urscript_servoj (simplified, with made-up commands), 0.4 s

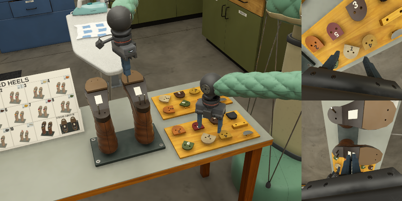R joints 78 40 -86 87 -99 86 -128, 879 -221 338, -1 0 -100, -8 -100 0, 5. L joints 66 28 -103 99 -117 71 -76, 653 9 81, 0 1 -100, -43 90 1, 72. Torso joints 884. Base. Camera 1377 656 886, -46 -68 -57, -80 60 -7
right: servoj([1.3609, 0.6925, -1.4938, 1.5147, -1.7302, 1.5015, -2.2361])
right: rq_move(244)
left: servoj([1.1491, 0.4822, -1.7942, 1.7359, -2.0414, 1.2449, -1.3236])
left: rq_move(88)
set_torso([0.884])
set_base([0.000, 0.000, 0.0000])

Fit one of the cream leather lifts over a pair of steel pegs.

right: servoj([1.3840, 0.5256, -1.4877, 1.2015, -1.7261, 1.4937, -2.3826])
right: rq_move(255)
left: servoj([1.1496, 0.4820, -1.7944, 1.7380, -2.0422, 1.2460, -1.3215])
